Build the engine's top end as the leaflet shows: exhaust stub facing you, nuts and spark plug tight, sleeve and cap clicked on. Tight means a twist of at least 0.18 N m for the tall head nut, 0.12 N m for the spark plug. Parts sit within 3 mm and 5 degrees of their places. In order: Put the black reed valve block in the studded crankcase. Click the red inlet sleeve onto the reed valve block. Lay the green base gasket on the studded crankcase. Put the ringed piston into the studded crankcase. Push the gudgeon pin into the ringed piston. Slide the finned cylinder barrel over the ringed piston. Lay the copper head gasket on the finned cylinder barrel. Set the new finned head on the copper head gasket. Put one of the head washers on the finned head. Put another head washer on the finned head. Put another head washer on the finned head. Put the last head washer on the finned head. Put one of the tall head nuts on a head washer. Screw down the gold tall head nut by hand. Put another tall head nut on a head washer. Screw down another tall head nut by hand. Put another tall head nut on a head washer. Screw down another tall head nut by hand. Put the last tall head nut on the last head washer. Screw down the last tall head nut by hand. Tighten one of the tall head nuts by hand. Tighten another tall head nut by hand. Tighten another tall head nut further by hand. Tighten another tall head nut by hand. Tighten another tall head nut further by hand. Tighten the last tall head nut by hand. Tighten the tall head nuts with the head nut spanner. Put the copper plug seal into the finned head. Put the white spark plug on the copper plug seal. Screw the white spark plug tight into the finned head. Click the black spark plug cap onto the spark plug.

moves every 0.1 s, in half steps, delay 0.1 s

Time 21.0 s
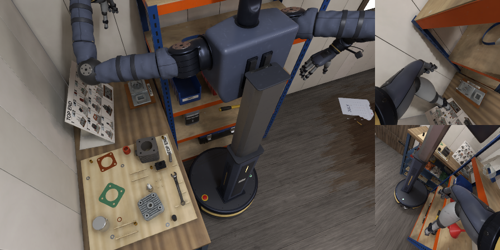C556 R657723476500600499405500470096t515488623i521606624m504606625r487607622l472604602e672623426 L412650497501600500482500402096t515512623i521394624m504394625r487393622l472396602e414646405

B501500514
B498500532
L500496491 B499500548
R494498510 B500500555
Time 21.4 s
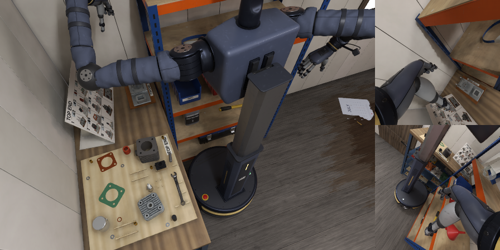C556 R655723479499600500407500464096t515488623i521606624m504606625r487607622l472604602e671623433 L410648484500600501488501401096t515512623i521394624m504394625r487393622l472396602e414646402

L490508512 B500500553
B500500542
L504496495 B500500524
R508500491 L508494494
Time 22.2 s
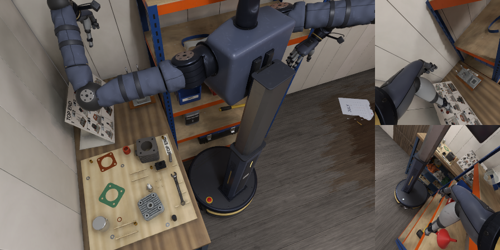C556 R645723495500600500413500451096t515488623i521606624m504606625r487607622l472604602e667623452 L401648464500600501503501400096t515512623i521394624m504394625r487393622l472396602e419646379

hold
hold
hold
hold
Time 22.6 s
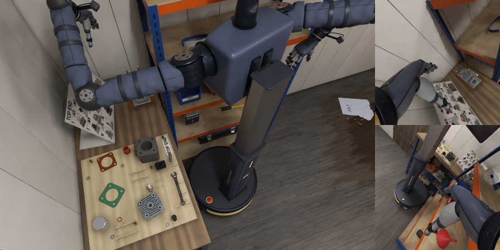C556 R645723495500600500413500451096t515488623i521606624m504606625r487607622l472604602e667623452 L401648464500600501503501400096t515512623i521394624m504394625r487393622l472396602e419646379

hold
E504500
E519502
E542505
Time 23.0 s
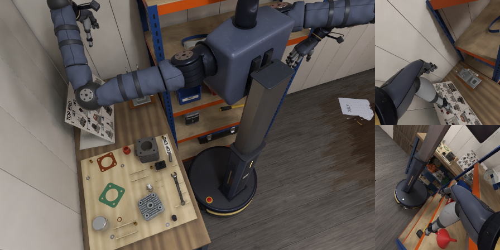C556 R645723495500600500413500451096t515488623i521606624m504606625r487607622l472604602e667623452 L401649465500600501503501400096t515512623i521394624m504394625r487393622l472396602e419646379

E569509
E595513
E619516
E639519
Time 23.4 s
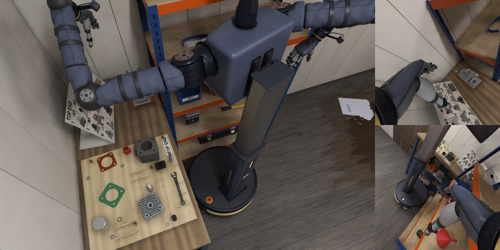C556 R645723495500600500413500451096t515488623i521606624m504606625r487607622l472604602e667623452 L401648464500600501503501400096t515512623i521394624m504394625r487393622l472396602e419646379

E656521
E667522
E674523
E675523
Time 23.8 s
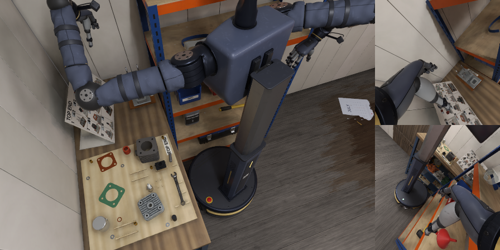C556 R645723495500600500413500451096t515488623i521606624m504606625r487607622l472604602e667623452 L401648465500600501503501400096t515512623i521394624m504394625r487393622l472396602e419646379

E670523
E661521
E646519
E627517
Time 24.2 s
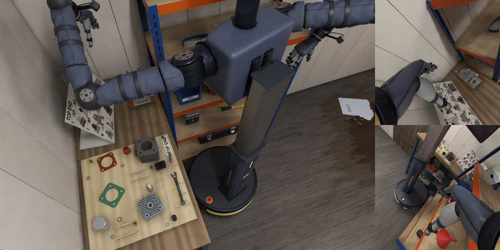C556 R645723495500600500413500451096t515488623i521606624m504606625r487607622l472604602e667623452 L401648465500600501503501400096t515512623i521394624m504394625r487393622l472396602e419646379

E604514
E578511
E549507
hold
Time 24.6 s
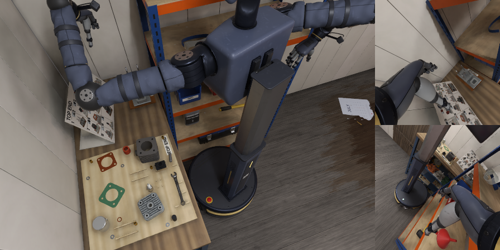C556 R645723495500600500413500451096t515488623i521606624m504606625r487607622l472604602e667623452 L401648464500600501503501400096t515512623i521394624m504394625r487393622l472396602e419646379

hold
hold
hold
hold
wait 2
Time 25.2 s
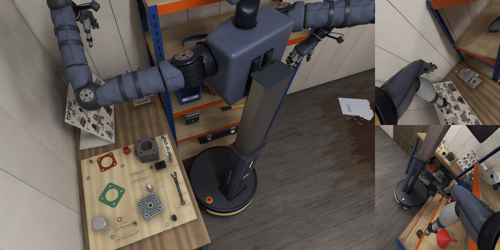C556 R645723495500600500413500451096t515488623i521606624m504606625r487607622l472604602e667623452 L401648465500600501503501400096t515512623i521394624m504394625r487393622l472396602e419646379

Le499510506
Le497522517
Le497532525
Le497536533
Le498536537
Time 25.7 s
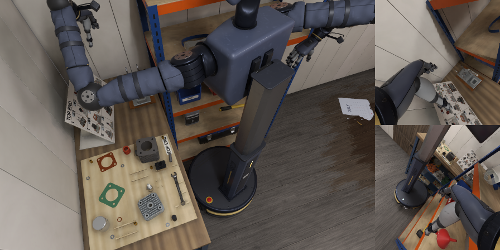C556 R645723495500600500413500451096t515488623i521606624m504606625r487607622l472604602e667623452 L401648464500600501503501400096t515512623i521394624m504394625r487393622l472396602e418650382

Le499536541
Le501538543
Le502534547
hold
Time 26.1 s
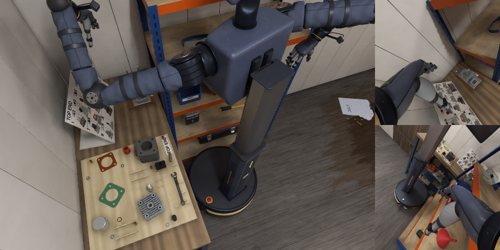C556 R645723495500600500413500451096t515488623i521606624m504606625r487607622l472604602e667623452 L401648464500600501503501400096t515512623i521394624m504394625r487393622l472396602e418658390

hold
hold
L502504498
L505532493500506500500e505506466
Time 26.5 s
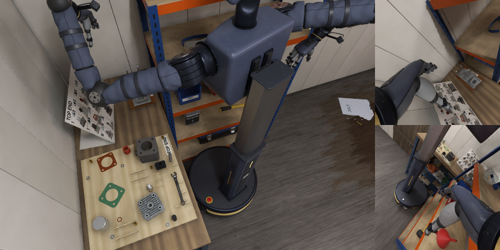C556 R645723495500600500413500451096t515488623i521606624m504606625r487607622l472604602e667623452 L401648465500600501503501400096t515512623i521394624m504394625r487393622l472396602e418660394

L508564488500514500500e512516442
L515586474500520500500e521528428
L524592460500524502500e530534420
L532586448500524502500e535530417
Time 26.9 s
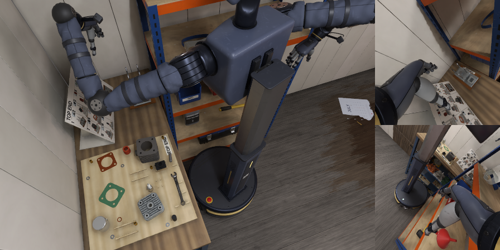C556 R645723495500600500413500451096t515488623i521606624m504606625r487607622l472604602e667623452 L403660462500600500494500400096t515512623i521394624m504394625r487393622l472396602e421664383

L536578441500524502500e543534421
L541574434500524502500e550548436
L544572429500526502500e557564449
L545568425498524502500e565572458
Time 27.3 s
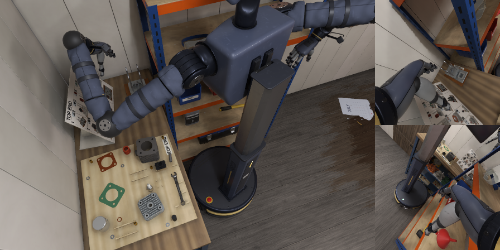C556 R645723495500600500413500451096t515488623i521606624m504606625r487607622l472604602e667623452 L410678449498600502476501403096t515512623i521394624m504394625r487393622l472396602e431673367

L547566422498524502500e572570462
L547568422498524502500e575548449
L545568423500524502500e579528438
L545570425501522504500e585520437
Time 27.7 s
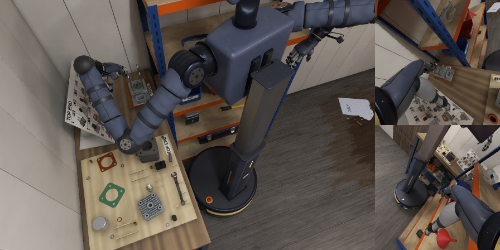C556 R644723495500600500413500451096t515488623i521606624m504606625r487607622l472604602e667623452 L419691435496600503461501408096t515512623i521394624m504394625r487393622l472396602e446687357

L543572425501522506500e590516442
L542576428501522506500e591508446
L539578432503522505500e591510458
L537582435503522505500
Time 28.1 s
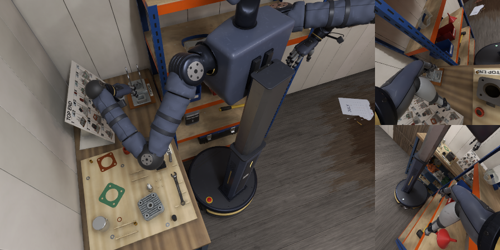C556 R645723495500600500413500451096t515488623i521606624m504606625r487607622l472604602e667623452 L429706419492600506446501416096t515512623i521394624m504394625r487393622l472396602e466690344

L538582437503522505500
L540582436505522505500
L540580436506522507500
L543576434506524507500
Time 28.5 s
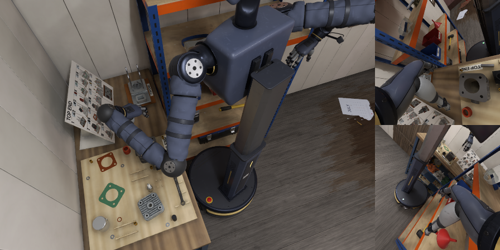C556 R645723495500600500413500451096t515488623i521606624m504606625r487607622l472604602e667623452 L438726403489599512431501428096t515512623i521394624m504394625r487393622l472396602e486693339

L547572431505528505500
L550566428503528503500
L552560428503528503500
L547554435502528502500e546490496
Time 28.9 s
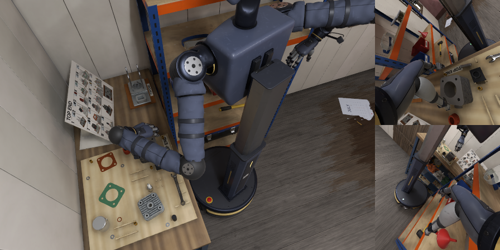C556 R645723495500600500413500451096t515488623i521606624m504606625r487607622l472604602e667623452 L447740391487598517420500440096t515512623i521394624m504394625r487393622l472396602e502690336

L541548442502526502500e535496501
L532546456502522500500
L520544471500518500500
L508526488
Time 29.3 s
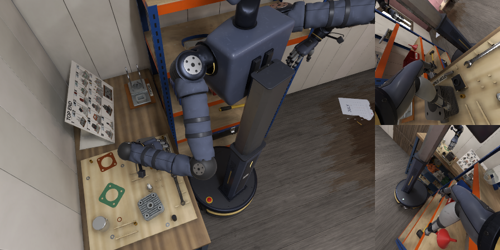C556 R645723495500600500413500451096t515488623i521606624m504606625r487607622l472604602e667623452 L458753376490597522409500459096t515512623i521394624m504394625r487393622l472396602e510688335

L501508496
hold
hold
hold
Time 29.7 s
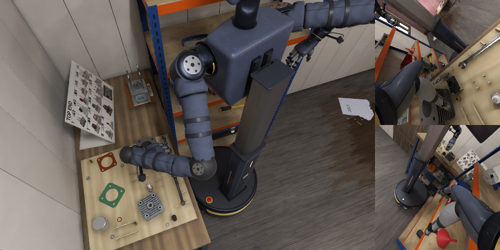C556 R644723495500600500413500451096t515488623i521606624m504606625r487607622l472604602e667623452 L459756374491597523407500463096t515512623i521394624m504394625r487393622l472396602e510688335

L500500502
hold
hold
hold
hold
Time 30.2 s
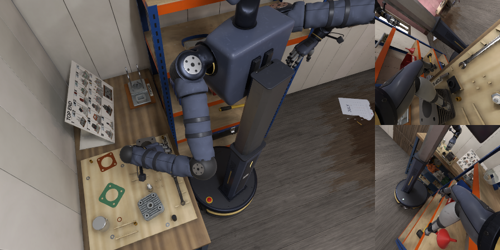C556 R645723495500600500413500451096t515488623i521606624m504606625r487607622l472604602e667623452 L459756375491597523407500462096t515512623i521394624m504394625r487393622l472396602e510688335

Li501500500r500508501l500501501
Li502500500m501500500r500538496l502520507
Li502500500m502500500r502562471l505552498
L500500500500502500500r502552451l507561471
Lr503524452l505539452
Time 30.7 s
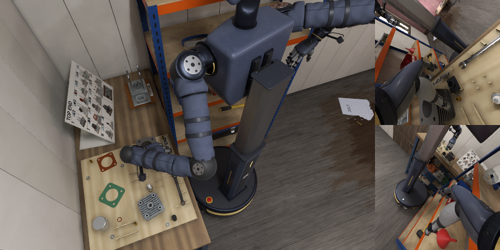C556 R645723495500600500413500451096t515488623i521606624m504606625r487607622l472604602e667623452 L459756375491597523407500462096t515512623i523395624m505394625r488449604l475437606e510688335

Lr501504474l502512465
Ll500499484
Lr500500498
Lt500492501i500511501m500508500l500499497
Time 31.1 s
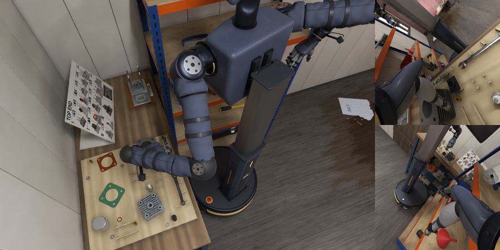C556 R645723495500600500413500451096t515488623i521606624m504606625r487607622l472604602e667623452 L459756375491597523407500463096t515512623i523394624m506394625r490460567l478461562e510688335

Lt500488501i500515501m500512500
Lt500487501i501513500m500512500
Lt500488500i501511500m500512500
Lt500487500i500512500m500512500
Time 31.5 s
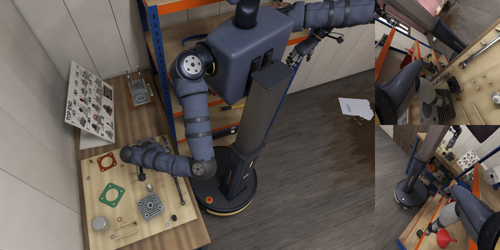C556 R645723495500600500413500451096t515488623i521606624m504606625r487607622l472604602e667623452 L459756375491597523407500463076t515499624i524410625m506407625r490460566l478461560e510688335

Lt500488500i500505500m500512500
Lt500495500i500505500m500505500
Lt500497500i500503500m500505500
Lt500496500
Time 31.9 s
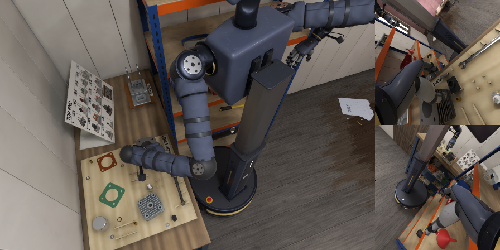C556 R645723495500600500413500451096t515488623i521606624m504606625r487607622l472604602e667623452 L459756375491597523407500463053t515487624i524420625m506419625r490460566l478461560e510688335

Lt501477496i499511498m500512497r500500498l501500498
Lt500494499i500504499m500504499r500500499l501500500
Lt500505500i500498500m500498500
Lm500494502r500500501
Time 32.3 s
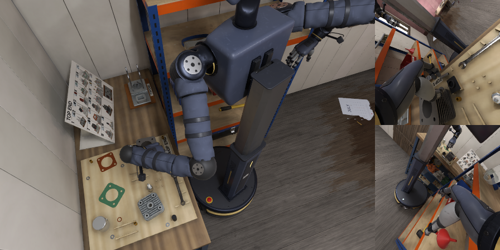C556 R645723495500600500413500451096t515488623i521606624m504606625r487607622l472604602e667623452 L459756375491597523407500463033t515475623i523427624m506426624r490460565l479461559e510688335

Lt500507501i500496501
hold
hold
L500506500
L500516500
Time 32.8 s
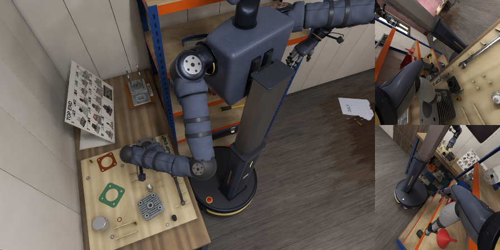C556 R645723495500600500413500451096t515488623i521606624m504606625r487607622l472604602e667623452 L459756375491597523407500463048t515485624i524421625m506422626r490460566l479461560e510688335

L500526500
L500530500500498500500
L502530500
L502528500
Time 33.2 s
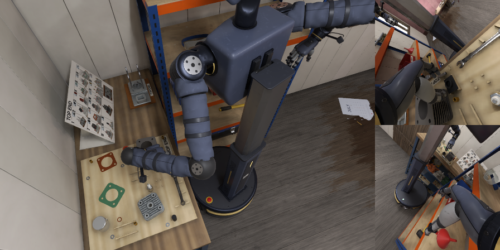C556 R645723495500600500413500451096t515488623i521606624m504606625r487607622l472604602e667623452 L459761375491597523407500463049t515485624i524421625m506422626r490460566l479461560e509689336

L500528500
L500530500
L500528500
L500526500
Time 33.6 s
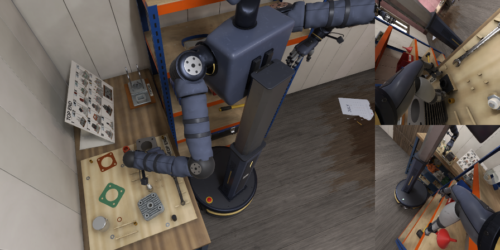C556 R645723495500600500413500451096t515488623i521606624m504606625r487607622l472604602e667623452 L460768375491597523407500462049t515485624i524421625m506422626r490460566l479461560e508692338

L500518500
L500508500
hold
hold
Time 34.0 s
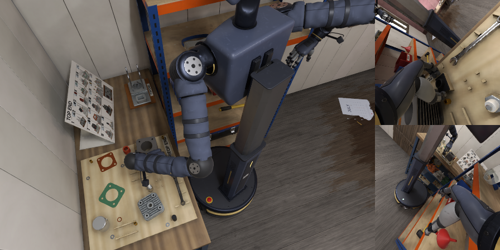C556 R645723495500600500413500451096t515488623i521606624m504606625r487607622l472604602e667623452 L460772375491597523407500462049t515485624i524421625m506422626r490460566l479461560e508693339

L500500500
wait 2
Lt500494500i500505500m500505500
hold
Lt500494500i500505500m500505500
Lt500496500i500502500m500506500
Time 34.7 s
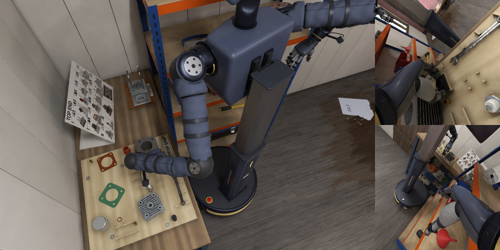C556 R645723495500600500413500451096t515488623i521606624m504606625r487607622l472604602e667623452 L460772375491597523407500462039t515480624i524425626m506426626r490460566l479461560e508693339

Lt500499500i500499500
Li500501500m500501500
Lt500491498i500505499m500504498r500500499l500500499
Lt501483496i499509498m500508497r500500497l500500497
Lt502478495i499511498m500511496
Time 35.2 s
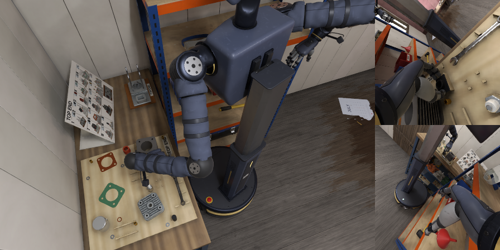C556 R645723495500600500413500451096t515488623i521606624m504606625r487607622l472604602e667623452 L460772375491597523407500462037t515480624i524427625m506428626r490460566l479461560e508693339

Lr500500497l501500497
Lr500500497
Lt502482495r500500497l501500498
Lr500500497l500500498
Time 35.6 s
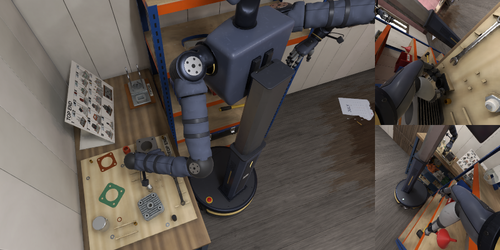C556 R645723495500600500413500451096t515488623i521606624m504606625r487607622l472604602e667623452 L460771375491597523407500462029t514475624i524428625m506435624r490460562l479460556e507693339

Lr500500497l500500498
hold
Lr500499498l500499498
hold
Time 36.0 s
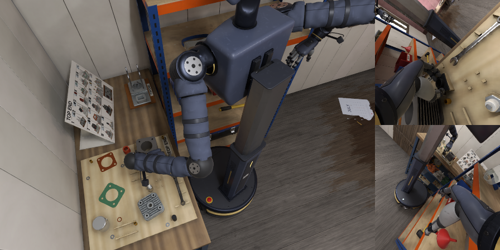C556 R645723495500600500413500451096t515488623i521606624m504606625r487607622l472604602e667623452 L460771375491597523407500462029t514475624i524428625m506435624r491460558l479460553e507693339

hold
L500498500r499499499l500499499
L500494500
L500488500
L500480500r500498499
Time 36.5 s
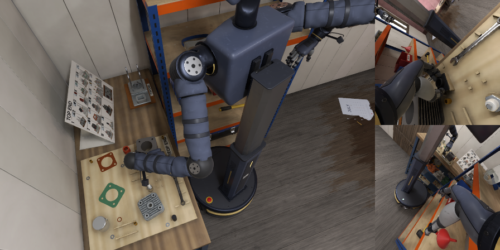C556 R645723495500600500413500451096t515488623i521606624m504606625r487607622l472604602e667623452 L460770375491597522407500462029t515475624i524427626m506434624r490459557l478459551e508693338

L500458502
L498434509e510484488
L496418519500496498500e508484488
L493412532500494498500e502486491
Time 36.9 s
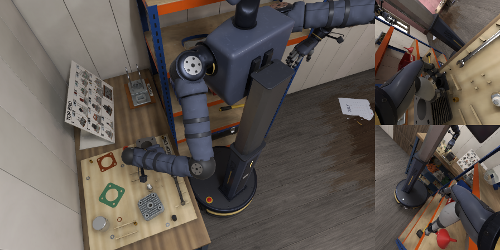C556 R645723495500600500413500451096t515488623i521606624m504606625r487607622l472604602e667623452 L459760376491597522408500462029t514475624i524427626m506435623r490457556l478459551e509690336

L487422554500490500500
L481440574500486500500
L476464589500482500500
L472484598500480500500
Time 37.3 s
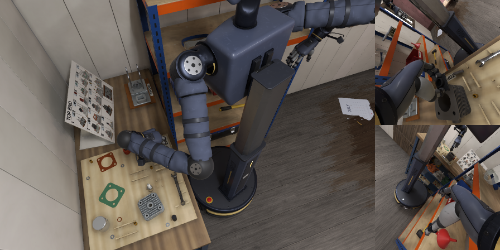C556 R645723495500600500413500451096t515488623i521606624m504606625r487607622l472604602e667623452 L456744389489597521411500454029t514475624i524427626m506435623r490457556l478459551e507690336

L470500600502480500500
L470510598502480500500
L468516597502480500500e460552553
L465520595500482500500e459550558
